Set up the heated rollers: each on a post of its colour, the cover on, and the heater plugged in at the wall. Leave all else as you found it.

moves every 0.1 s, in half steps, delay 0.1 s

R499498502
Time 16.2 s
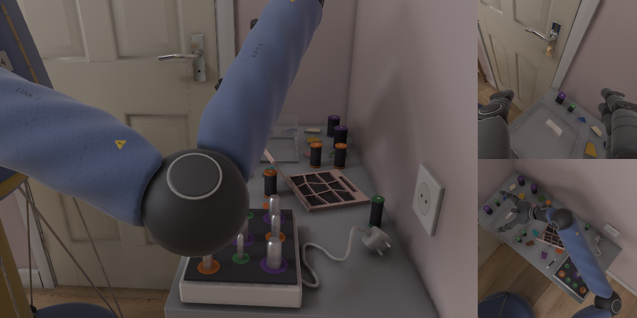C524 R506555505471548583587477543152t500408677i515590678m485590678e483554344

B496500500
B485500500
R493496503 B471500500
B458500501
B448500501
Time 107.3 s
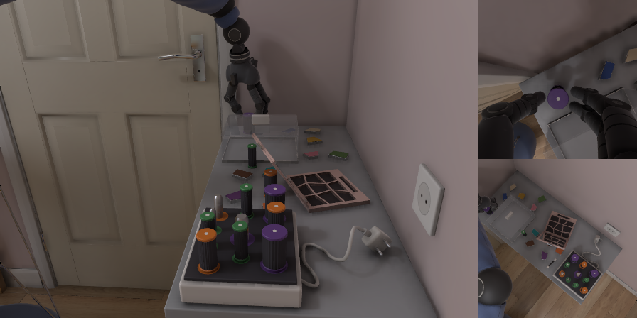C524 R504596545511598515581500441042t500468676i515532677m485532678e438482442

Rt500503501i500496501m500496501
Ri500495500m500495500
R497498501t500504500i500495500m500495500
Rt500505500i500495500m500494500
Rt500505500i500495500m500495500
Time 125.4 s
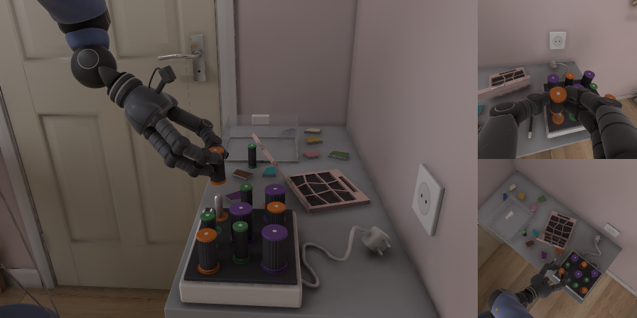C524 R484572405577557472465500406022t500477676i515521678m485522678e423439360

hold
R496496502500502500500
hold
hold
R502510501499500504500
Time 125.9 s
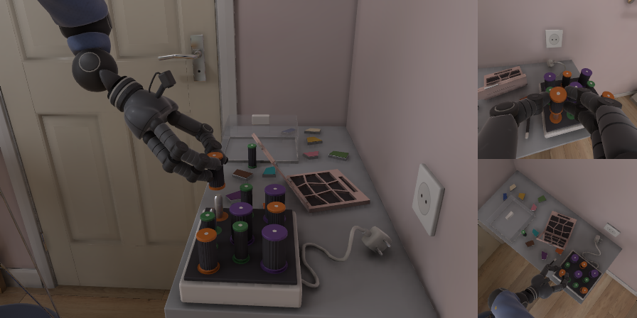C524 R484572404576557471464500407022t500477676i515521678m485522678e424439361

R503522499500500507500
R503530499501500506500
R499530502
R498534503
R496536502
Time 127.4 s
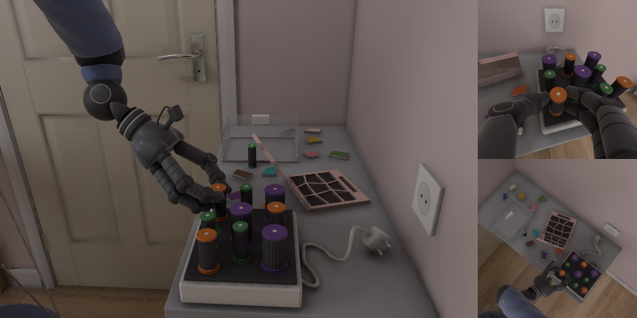C524 R485587404574560471464499407028t500473676i515524678m485525678e430450363

Rm500503500
hold
hold
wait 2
R496470502t500502499i500498499m500498499
R498440506499498502500t500505499i500495499m500495499
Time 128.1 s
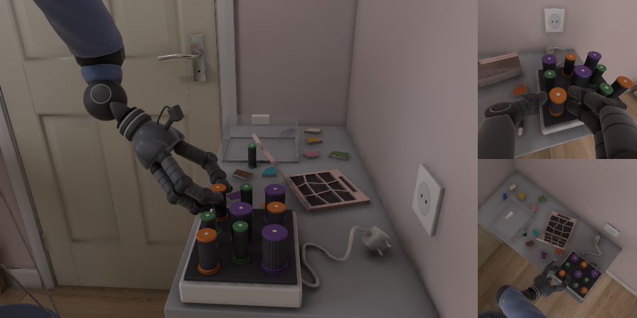C524 R485587404574560471464499407036t500470676i515528678m485528678e430450363

R503422521501490503500t500502500i500498500m500498500
R507424540503480507500t500504499i500497499m500496499e450460427
R513446556504472512500t500498501i500502501m500502501e457482419
R517470569503468514500e477526408
R518486571503464514500m500503501e489560400
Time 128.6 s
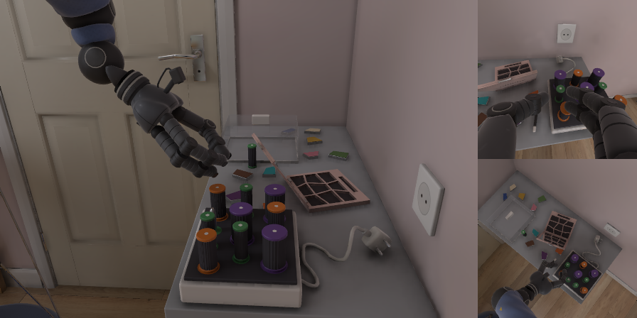C524 R487571413574565483479498402030t500473676i515526678m485525678e420442347

R518490567503464514500i500501500m500501500e488556409
R517488561503464514500e485538428
R514488562503464514500e486530445
R513490561500464514500
R514492559500464514500
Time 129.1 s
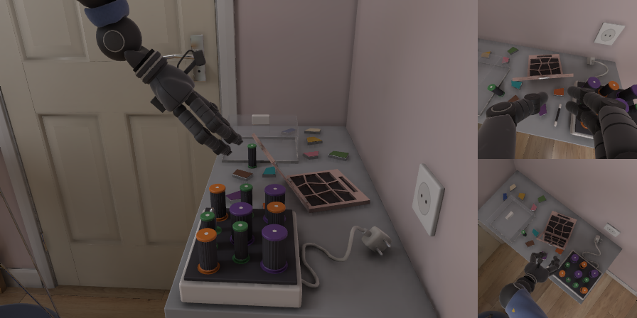C524 R491569431567575505510498400033t500472677i515527678m485527678e418449333

R515492558500464514500
R516492556498464513500
R514492555497464515500
R515492558496464514500e511508509
R515490558496464514500e513502520
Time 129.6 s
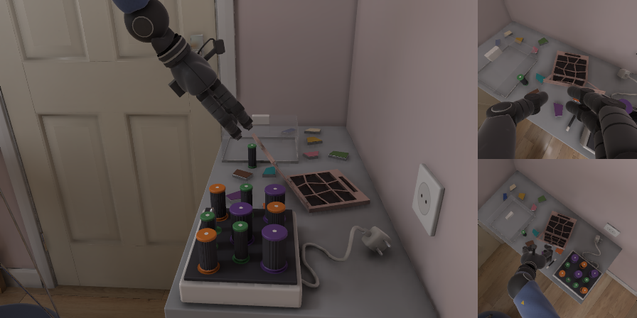C524 R495567445552583522541499409033t500472677i515527678m485527678e419452333

R513490556494464513500
R515490558492466512500
R516490556492466512500
R515492560492466512500
R514494562492466509500
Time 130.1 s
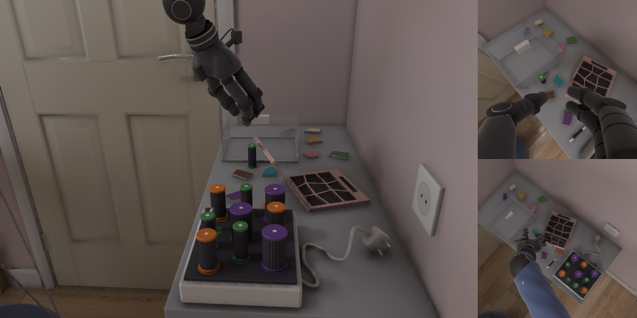C524 R499566460533590530567500426033t500472677i515527678m485527678e424451345

R515502565490466508500
R515512565490466508500e530498586
R515532560487466508500e527494597
R514548552488466507500e530508594
R509564537490470505500
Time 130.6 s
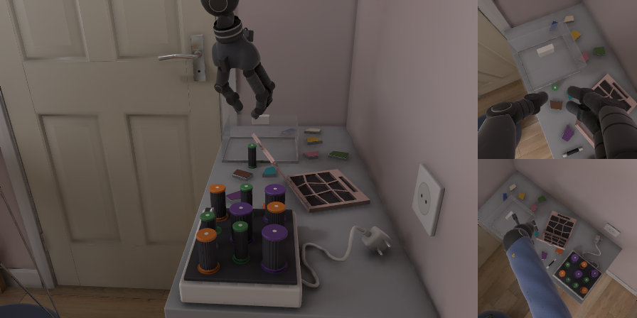C524 R503571476516595528587500451033t500472677i515527678m485527678e431450368

R505572522491476503500
R501564510494486501500
R499548504
R497526501
hold
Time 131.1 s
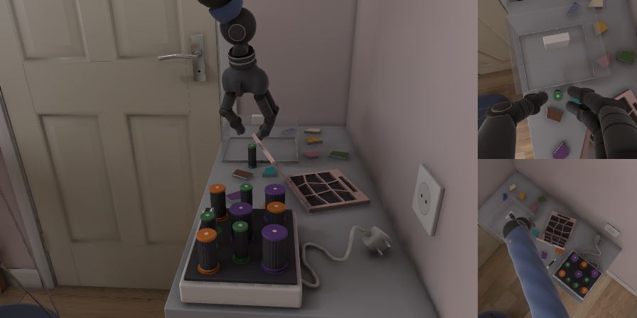C524 R504587480509596525593500464033t500472677i515527678m485527678e436457376

hold
hold
R499520502t500501500i500499500m500499500
R497540501
R497546501
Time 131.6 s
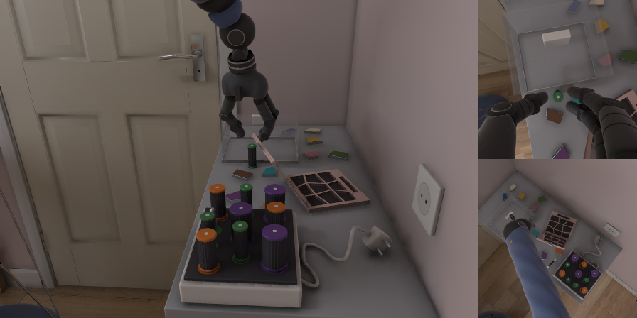C524 R504590480510596525593500464032t500472677i515527678m485527678e437460377

R499532502
R498516503
hold
R499496502
Rt500504500i500496500m500495500
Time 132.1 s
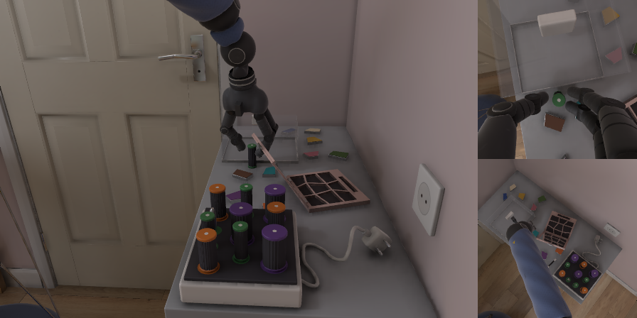C524 R504596480510596526593500464031t500473677i515526678m485526678e439463377

Rt500505500i500495500
Rt500505500i500495500m500495500
Rt500505500i500495500m500495500
Rt500505500i500495500m500495500
Rt500505500i500495500m500495500
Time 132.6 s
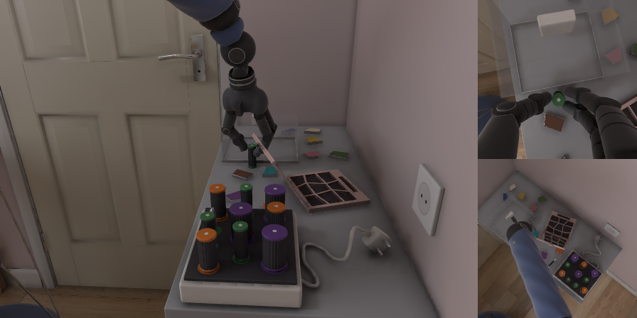C524 R504596480510596526593500464017t500480677i515519678m485519678e439463377

R497498501t500501500i500495500m500499500
Ri500495500
Rt500499500i500498500
Rt500506498i500498499m500495498
Rt500509497i500497498m500493498
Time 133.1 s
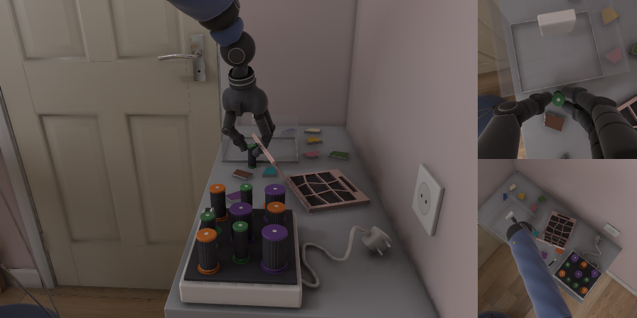C524 R504596480510596526593500464013t500481677i515515678m485518678e439463377

Rt500509497i500496498
hold
Ri500495498
Rm500493498
hold
Rt500508497
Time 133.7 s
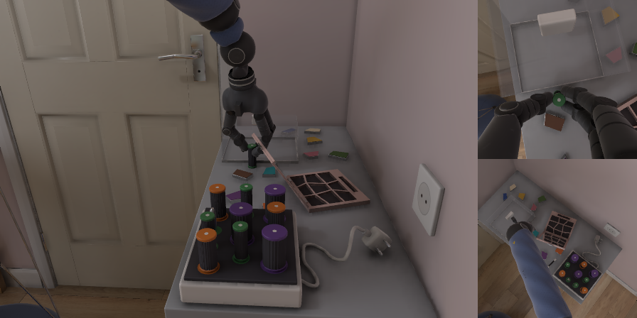C524 R504596480510596526593500464012t500482677i515515678m485517678e439463377

R499492502i500495498
R499468502
R499438502500502500500m500493497
R496416499500508500500t500509497i500494498
R493406496500516500500
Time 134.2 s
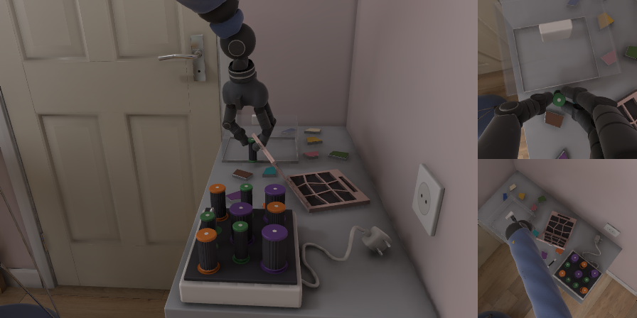C524 R504588480510596526593500463011t500482677i515515678m485517678e436457375

R493414488500526500500
R495426482500534500500t500509496m500492497
R491440473499538502500
R489446469499538502500
R487458465499538502500
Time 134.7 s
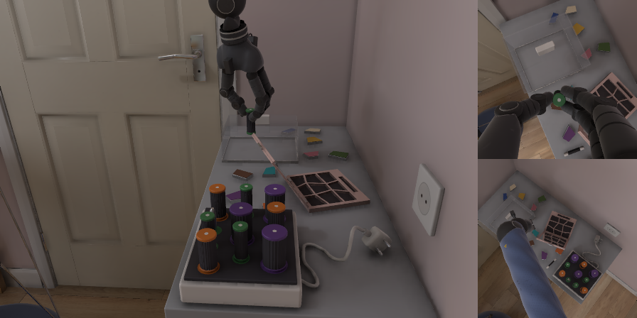C524 R503568475517596522579500439011t500483676i515515678m485517678e430447368

R487466461500538500500e483482475
R487474458500538500500
R486480455500538500500
R486486455499538502500
R485492457499538502500
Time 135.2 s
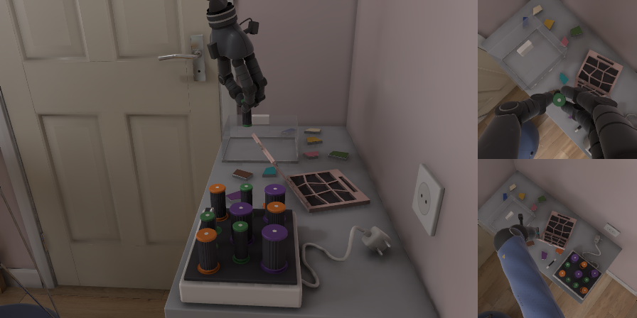C524 R500561463523596516553501415011t500483676i515515678m485517678e425443360

R485496457497538501500
R485498457498538499500
R487498458500538500500
R487500458499538502500
R489500459497538501500
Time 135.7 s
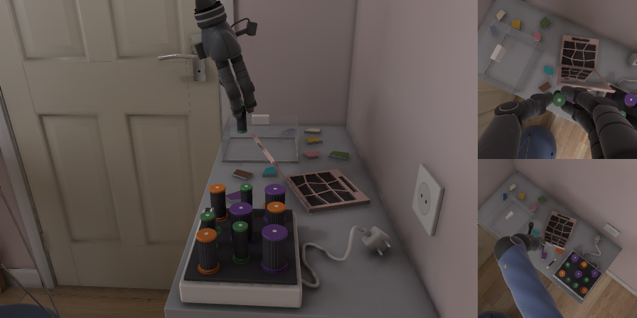C524 R497561451527596507521501402011t500483676i515515678m485517678e423443355

R487500461498538499500e497498493
R487500461500538500500e497498491
R487498458500538500500
R488500456499538502500
R489500459499538502500
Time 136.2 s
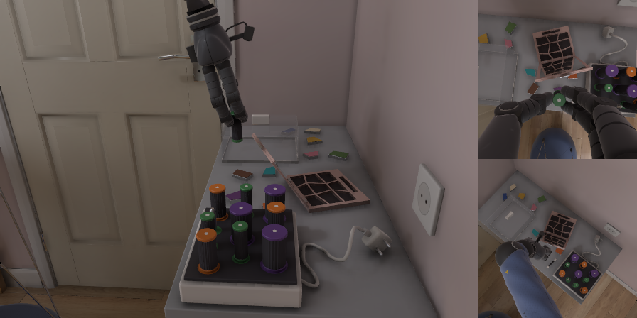C524 R494562439527596497486501401011t500483676i515515678m485517678e422442351

R489500459497538501500
R489500459498538499500
R489500459498538499500
R487500458499538502500
R488500456499538502500e494492498
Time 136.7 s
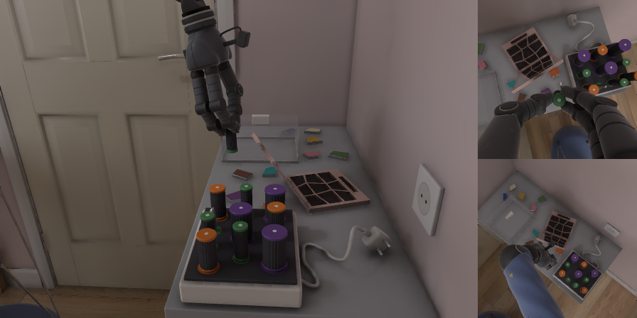C524 R492562427524596487453501412011t500483676i515515678m485517678e421443348

R488500456500538500500e486472507
R486498455498538499500e487476506
R485498454498538499500e494496491
R487500451499538502500e498510482
R488500449499538502500e498508482
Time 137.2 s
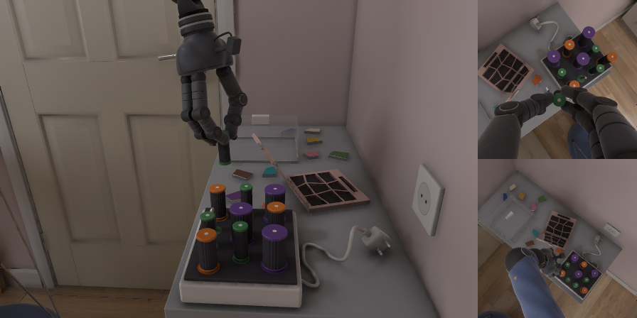C524 R489563414519596480425501434011t500483676i515515678m485517678e418439347

R487500446499538502500e488488492
R486500445500538500500e484480495
R483502441500538500500e488496482
R483506441500536500500
R489520452499530502500
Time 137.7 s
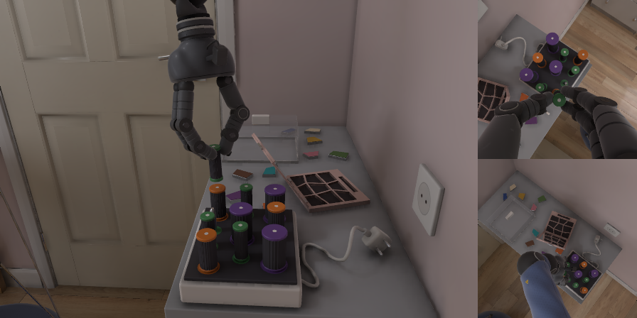C524 R485564399510596475407500464011t500483676i515515678m485517678e414437341

R493528471497522501500
R495518490
R496504499498504499500
hold
R497496501500500500500
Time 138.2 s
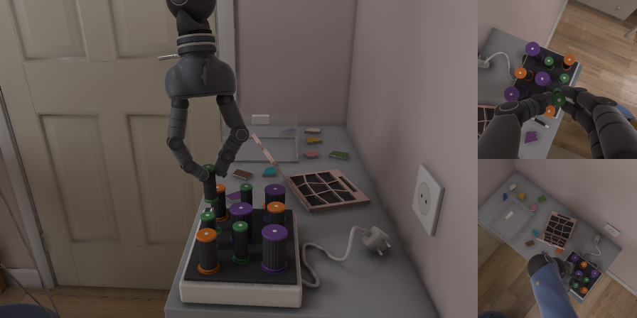C524 R484569393506596473403500476011t500483676i515515678m485517678e415440340

R499500502
R500512500503500502500
R501526498505500503500t500509497i500493497
R501530498
R499530502
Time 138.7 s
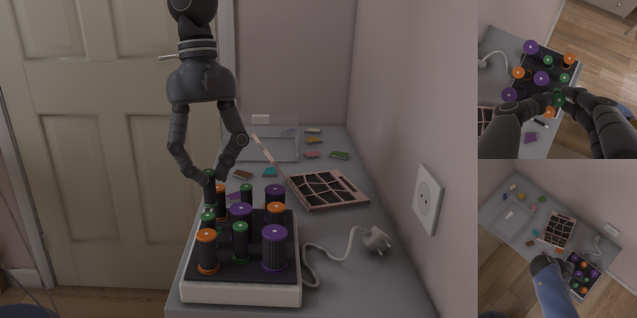C524 R484573392505597475403499477011t500482676i515515677m485517678e417444338

R498534503
R498538503e514524500
R499534502e513522499
R497528501e511520498
R496520502502500501500e508516498
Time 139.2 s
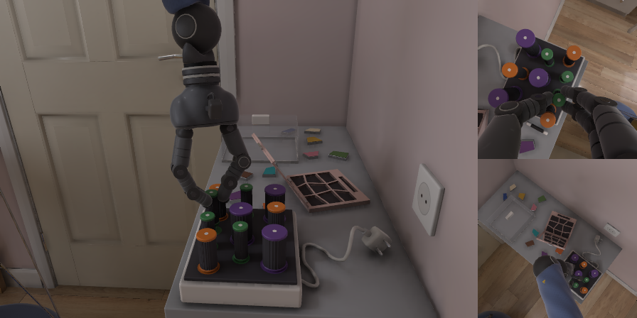C524 R485582392505597476403499476011t500482676i515515677m485517678e420449338

R496510502t500507497i500495498m500494498e506512499
Rt500502499i500498499m500498499
Rt500499500i500501500m500501500
Rt500498500i500503500m500503500
R499498502t500497500i500504500m500504500
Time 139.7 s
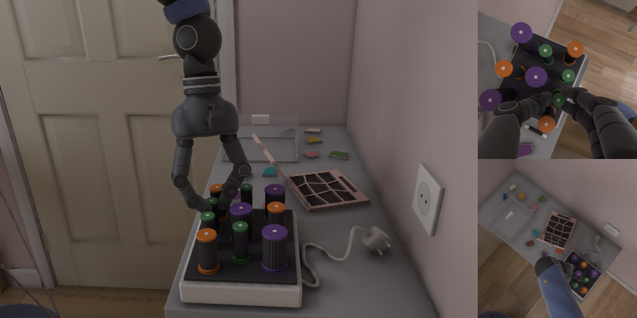C524 R484585392504597476403498476014t500480677i515516677m485518678e420449338

Rt500496500i500505500m500505500
Rt500494500i500507500m500506500
Rm500504500
Ri500504501
hold
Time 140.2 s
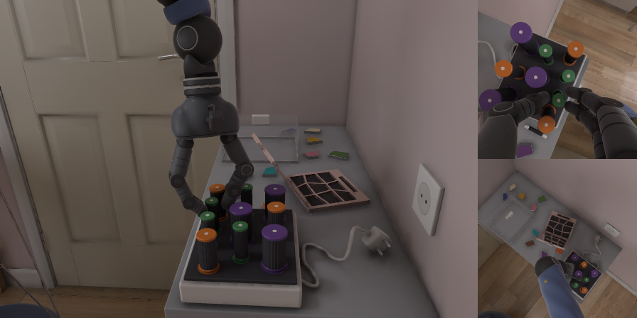C524 R484585392504597476403498476029t500473677i515524678m485525678e420450338

hold
hold
R498470503t500497500i500504500m500504500
R499442509498498499500
R504426534498492499500
R509430559498484499500
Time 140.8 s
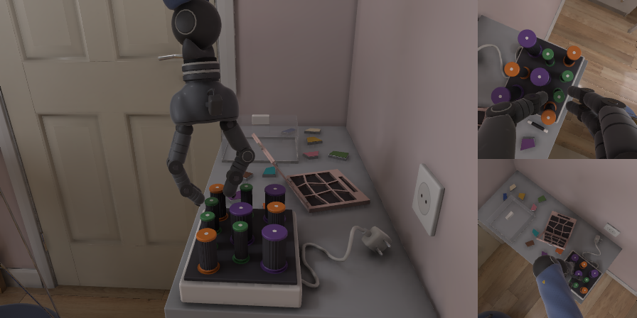C524 R485576395505597476403499474035t500471677i515528678m485528678e418445340

R516450585500478500500e513472561
R521476600500474500500e524484576
R524490606498472499500
R522494605498470499500
R522492605499466497500
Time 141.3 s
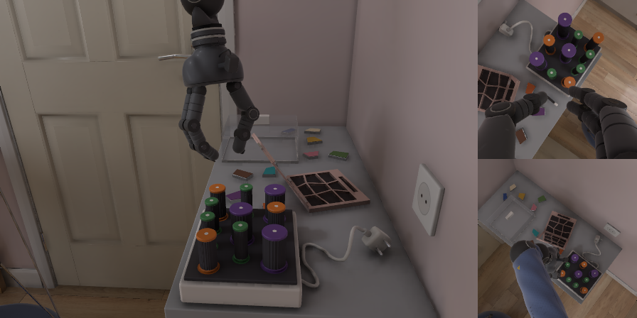C524 R491569420511597477412499452036t500470677i515529678m485529678e423440359

R520494604499466497500e522500576
R519492606499466497500e519498577
R521492607501464498500e517502576
R522492605501464498500
R521494602499464497500
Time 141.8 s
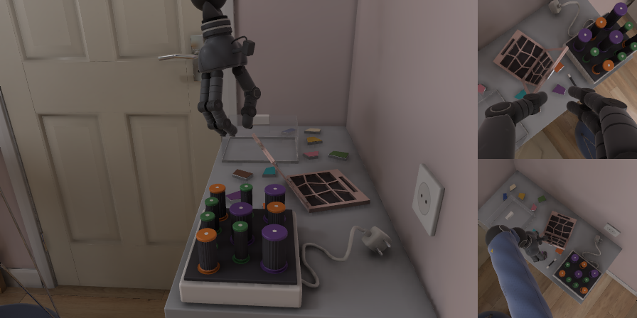C524 R496568445518596481430499429036t500470677i515529678m485529678e427438376

R521494602499464497500
R520494604501464498500
R520492604501464498500e507506569
R522492605502464497500e505506573
R522492605501466496500
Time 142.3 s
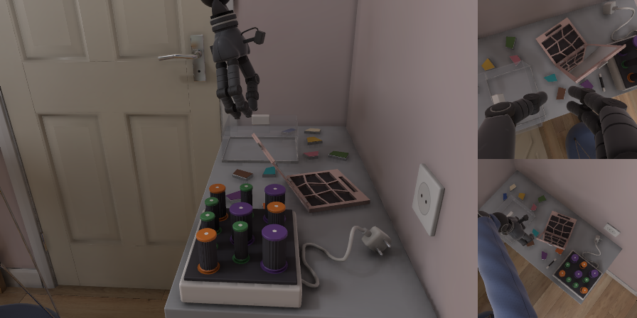C524 R503566475525596488460499409036t500470677i515529678m485529678e429439400

R522492605501468496500
R522494605501470498500
R521496602501474498500
R517510590501478498500
R514524574502480497500
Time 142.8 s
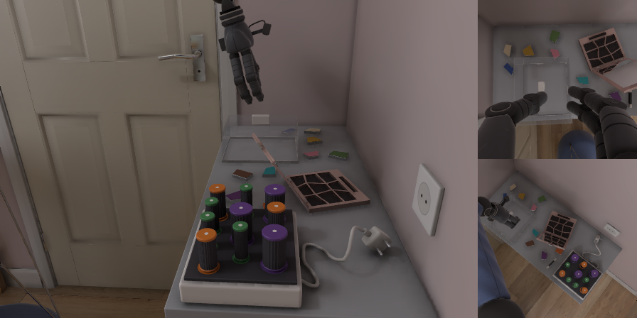C524 R509566502528596495484499401036t500470677i515529678m485529678e429444419

R508534546502486497500
R505536522
R501524506501498498500
R497508501
hold
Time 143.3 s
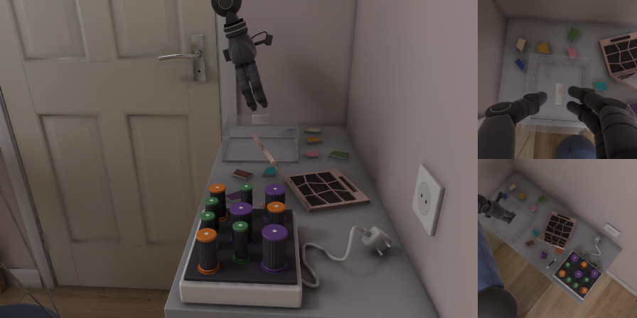C524 R511574508529596498491500400036t500470677i515529678m485529678e431449424

hold
hold
hold
R500498500
hold
hold
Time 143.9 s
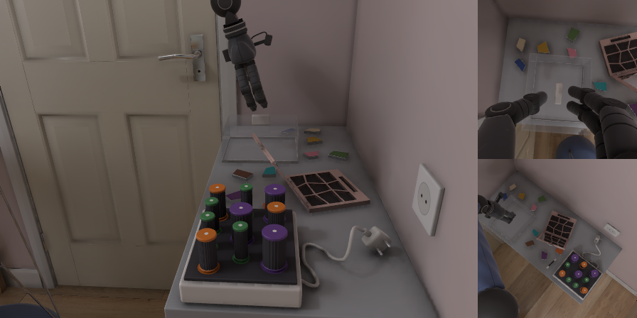C524 R511574508529596498491500400036t500470677i515529678m485529678e431449424

R497498501
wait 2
R504514498
R508530496t500504500i500495500m500496500
R504542498499502502500t500503499i500497499m500498499e518542505
R500542500t500511497i500491498m500492498e524552499
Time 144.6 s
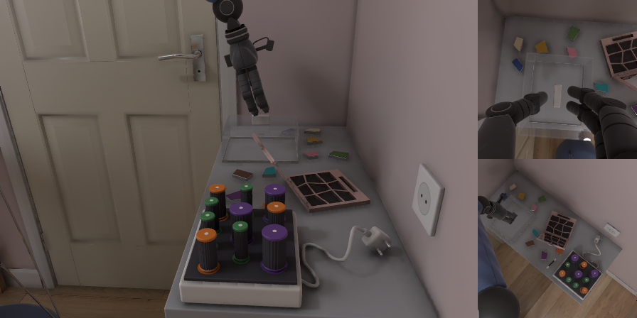C524 R512579507529596497490500400031t500473676i515526678m485526678e433453424

R499536502t500502500i500498500m500498500e521546497
R500526500t500509497i500493498m500493498
R497512501t500497502i500502501m500501501
Ri500502501m500501501
R496500502i500499501m500500502
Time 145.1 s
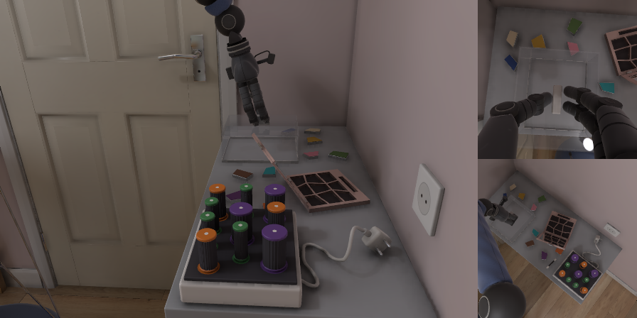C524 R512585507528596497490500401022t500477676i515522678m485521677e436459423

Ri500496500m500498501
Ri500495500m500498501
Ri500496500m500497501
Ri500496500m500497501
R498502503501502498500i500495500m500497501
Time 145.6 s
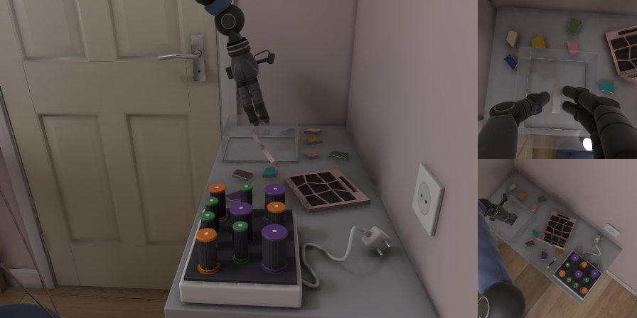C524 R512585507528596497490500401020t500475677i515517678m485520678e436459423

Rm500496500
Ri500501500m500496500
Ri500501500m500496500
Rm500496501
Rm500496501
Rt500501499i500499499m500501500
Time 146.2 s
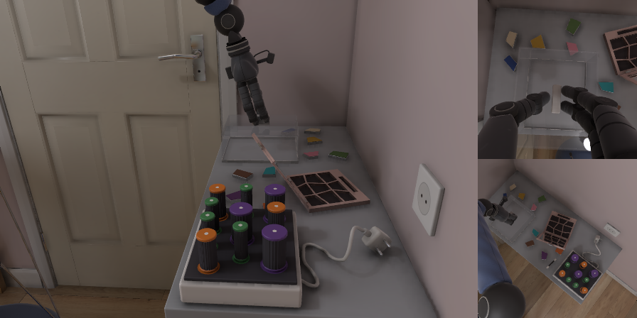C524 R512585507529596496489500401018t500475677i515516678m485516678e436459423

Rt500510496i500493497m500494497
Rt500519493i500486495m500488495
Rt500523491i500482493m500483493
Rt500520491
Rt500520491
